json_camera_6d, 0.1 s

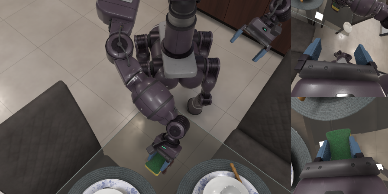R 48 245 1037, -39 81 45, -75 -56 35, 52. L 352 -170 970, -62 73 28, -76 -65 0, 94. Camera 1038, 0 -53 -85
{"right": {"position": [0.048, 0.245, 1.037], "rotation": [-0.534, 0.197, -0.822, -0.751, -0.557, 0.354], "gripper": 0.052}, "left": {"position": [0.352, -0.170, 0.970], "rotation": [-0.185, 0.213, -0.959, -0.763, -0.646, 0.004], "gripper": 0.094}}

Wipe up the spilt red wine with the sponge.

{"right": {"position": [0.073, 0.250, 1.035], "rotation": [-0.535, 0.197, -0.821, -0.752, -0.554, 0.357], "gripper": 0.050}, "left": {"position": [0.352, -0.170, 0.970], "rotation": [-0.185, 0.213, -0.959, -0.763, -0.647, 0.004], "gripper": 0.094}}
